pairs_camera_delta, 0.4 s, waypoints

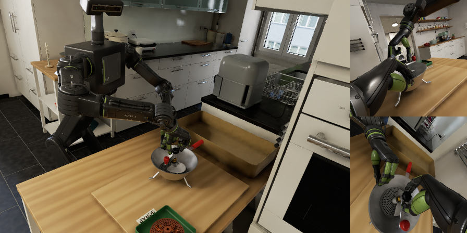R 1 137 960, -12 89 45, 75 -21 63, 38, tips 15 20 124, 24 74 126, 6 73 125, -10 40 66, -22 39 60. L -53 136 1052, -25 92 -31, -48 16 86, 0, tips 17 -40 124, 24 -55 125, 8 -51 125, -10 -43 56, -22 -42 50. Base. Camera 1527, 10 -89 -45

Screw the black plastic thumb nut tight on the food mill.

R: position x=+1 y=-1 z=+0 rotation rx=+3.1 ry=-21.1 rz=-11.0 grip=+1 thumb thumb_x=+0 thumb_y=+0 thumb_z=+0 index index_x=+0 index_y=+0 index_z=+0 middle middle_x=+0 middle_y=+0 middle_z=+0 ring ring_x=+0 ring_y=+0 ring_z=+0 little little_x=+0 little_y=+0 little_z=-1 | L: position x=+1 y=+0 z=+0 rotation rx=+0.1 ry=-0.1 rz=+0.0 grip=+1 thumb thumb_x=-1 thumb_y=-18 thumb_z=-7 index index_x=-1 index_y=+4 index_z=-1 middle middle_x=-4 middle_y=+14 middle_z=-9 ring ring_x=+0 ring_y=+1 ring_z=+0 little little_x=+1 little_y=+0 little_z=+0 | base forward=+0 left=+0 turn_left=+0.0
